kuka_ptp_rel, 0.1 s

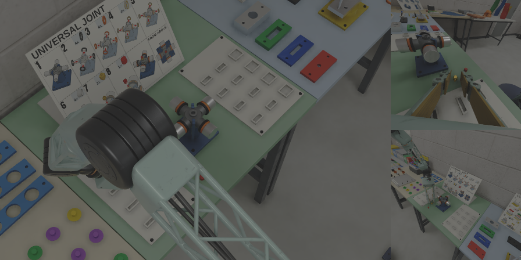R joints 0 65 87 -48 72 -25, 758 -242 33, -42 -70 -58, -86 51 0, 32. Torso joints 166. Base. Camera 293 255 1359, 33 -40 -86, -74 -68 3

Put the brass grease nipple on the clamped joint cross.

PTP_REL {A1 -0.05, A2 -0.06, A3 0.31, A4 -0.33, A5 -0.36, A6 0.06}
